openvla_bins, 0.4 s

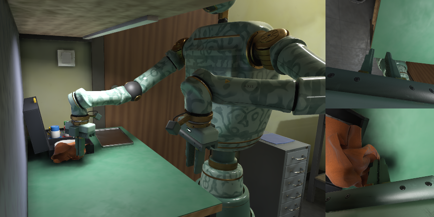R -325 173 989, -7 98 20, 92 14 -37, 2. L 82 148 658, -3 93 36, -47 -33 82, 26. Base. Camera 404, 3 -98 -19

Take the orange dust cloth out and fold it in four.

128 116 125 128 128 128 7 128 128 128 128 128 128 60 128 128 128
